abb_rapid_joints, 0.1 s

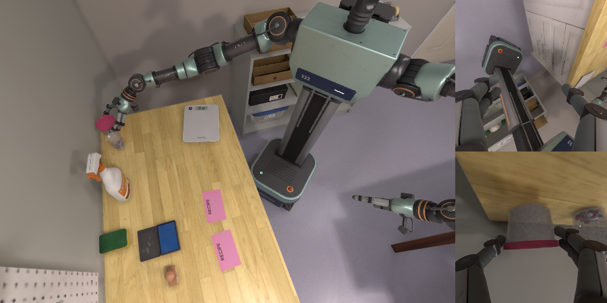R joints 41 48 31 -116 35 54, 644 -754 50, 77 -28 -57, 34 94 0, 82, tips 0 -51 145, 12 44 146, -12 53 146. L joints -31 117 106 -27 58 -72, 400 332 123, -12 -60 -79, 48 -73 48, 100, tips 0 59 146, 12 -58 146, -12 -58 146. Torso joints 743. Camera 882 46 907, -42 -26 -87, -55 84 1
T_ROB_R: MoveAbsJ [40.6,48.2,31.5,-116.0,34.9,53.8], vmax, fine, tool0;
T_ROB_R: g_MoveTo 81.8;
T_ROB_R: Set_thumb [0.0,-50.5,145.5];
T_ROB_R: Set_index [11.5,43.6,146.5];
T_ROB_R: Set_middle [-11.5,53.1,146.5];
T_ROB_L: MoveAbsJ [-30.8,116.9,105.9,-27.4,57.9,-72.4], vmax, fine, tool0;
T_ROB_L: g_MoveTo 100.2;
T_ROB_L: Set_thumb [0.0,59.3,145.8];
T_ROB_L: Set_index [11.5,-58.0,146.4];
T_ROB_L: Set_middle [-11.5,-58.0,146.4];
Set_torso [743.3];

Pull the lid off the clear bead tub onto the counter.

T_ROB_R: MoveAbsJ [37.1,49.6,37.0,-117.3,36.0,59.0], vmax, fine, tool0;
T_ROB_R: g_MoveTo 75.7;
T_ROB_R: Set_thumb [0.0,-46.2,145.5];
T_ROB_R: Set_index [11.5,39.2,146.5];
T_ROB_R: Set_middle [-11.5,47.6,146.5];
T_ROB_L: MoveAbsJ [-34.2,120.7,105.0,-19.5,57.6,-78.2], vmax, fine, tool0;
T_ROB_L: g_MoveTo 100.0;
T_ROB_L: Set_thumb [0.0,59.5,145.7];
T_ROB_L: Set_index [11.5,-57.7,146.1];
T_ROB_L: Set_middle [-11.5,-57.7,146.1];
